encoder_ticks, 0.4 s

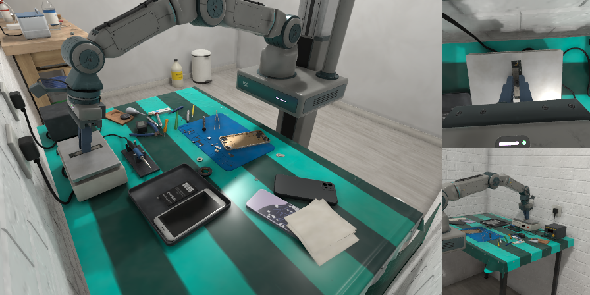R joints -2 69 6 39 -7 57 4, 829 47 89, 26 1 -97, 4 -100 0, 10. Torso joints 448. Camera 876 673 455, -51 -64 -57, -79 61 1
2027,2836,2112,2493,1970,2695,2093,10,448

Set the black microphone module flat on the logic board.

2027,2839,2112,2489,1970,2695,2092,25,448
